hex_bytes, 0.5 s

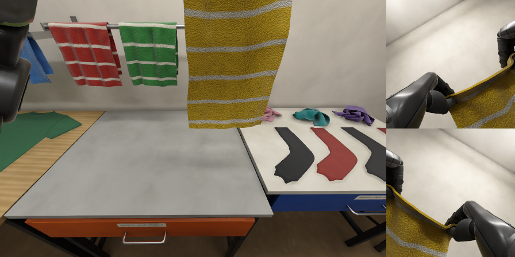R 173 -165 389, -20 46 87, -5 -89 46, 0, tips 11 41 125, 21 49 125, 1 51 125, -13 47 121, -28 49 109. L -3 -165 388, 20 45 87, -6 89 -45, 0, tips 17 -40 124, 22 -51 126, 3 -48 125, -13 -47 122, -28 -49 110. Base. Head 0 30. Camera 681, 0 60 80, 100 0 0

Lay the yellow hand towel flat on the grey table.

7797A0AD3822802806FFF800800800800800800800800800800800800800800800775863AD27C880F7E2FFF800800800800800800800800800800800800800800800800800800800800
